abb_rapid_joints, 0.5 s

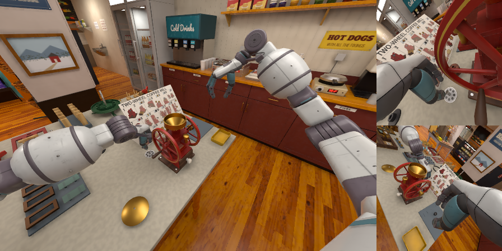R joints 84 57 -26 90 94 -95 -34, 722 -415 335, 0 0 -100, 50 87 1, 42, tips 22 27 153, 34 89 155, 9 90 155. L joints 98 36 -84 106 41 -64 56, 763 -4 93, 8 -3 -100, -93 36 -8, 27, tips 21 -34 153, 33 -82 154, 9 -82 154. Torso joints 451. Base. Head -22 37. Camera 211 -33 601, 74 -30 -61, -38 -93 0
T_ROB_R: MoveAbsJ [84.1,57.1,-26.1,90.4,94.2,-94.8,-34.2], vmax, fine, tool0;
T_ROB_R: g_MoveTo 42.2;
T_ROB_R: Set_thumb [21.6,26.7,153.2];
T_ROB_R: Set_index [33.7,89.0,154.8];
T_ROB_R: Set_middle [9.4,89.6,154.9];
T_ROB_L: MoveAbsJ [98.4,36.1,-83.5,106.5,41.3,-63.9,56.4], vmax, fine, tool0;
T_ROB_L: g_MoveTo 26.9;
T_ROB_L: Set_thumb [21.5,-34.4,152.9];
T_ROB_L: Set_index [33.5,-81.5,154.4];
T_ROB_L: Set_middle [9.0,-81.9,154.4];
Set_torso [450.5];
Set_base [0.0,0.0,0.0];
Set_head [-22.1,37.3];

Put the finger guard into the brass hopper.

T_ROB_R: g_MoveTo 42.1;
T_ROB_R: Set_thumb [21.4,26.1,153.3];
T_ROB_R: Set_middle [9.4,90.3,154.9];
T_ROB_L: MoveAbsJ [97.4,36.0,-83.7,106.0,40.3,-63.2,56.5], vmax, fine, tool0;
T_ROB_L: g_MoveTo 28.7;
T_ROB_L: Set_thumb [21.5,-33.0,153.1];
T_ROB_L: Set_index [33.6,-82.2,154.5];
T_ROB_L: Set_middle [8.9,-82.4,154.7];
Set_base [0.0,-0.1,0.0];
